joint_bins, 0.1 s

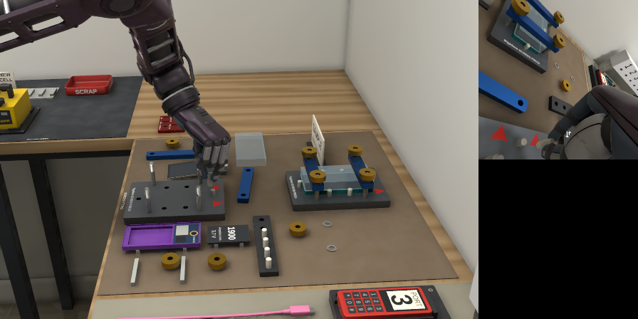R joints 114 25 -142 108 76 -77 130, 481 -198 64, -16 -13 -98, 62 -78 0, 0, tips 13 31 105, 14 48 106, 6 37 55, -9 34 49, -18 34 45. Torso joints 615. Base. Camera 190 -968 537, 36 80 -48, 91 -42 -2

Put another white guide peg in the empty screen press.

127 119 128 129 132 129 136 0 128 129 127 128 128 128 128 128 128 128 128 128 128 128 128 128 128 128 128
